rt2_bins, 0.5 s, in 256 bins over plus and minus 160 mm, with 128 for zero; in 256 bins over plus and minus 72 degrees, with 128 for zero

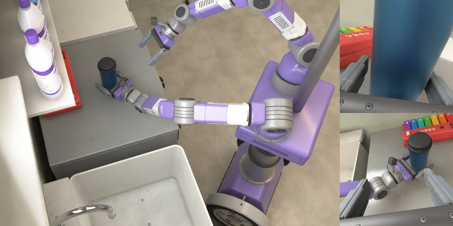R 594 103 1132, 46 61 -64, 76 -65 -6, 94. L 769 167 918, 97 -22 -11, -22 -98 0, 94. Camera 58 1038 2525, 20 -45 -87, -90 -44 2

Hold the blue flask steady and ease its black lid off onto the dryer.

0 128 128 128 128 128 128 0 129 128 128 129 128 128 76
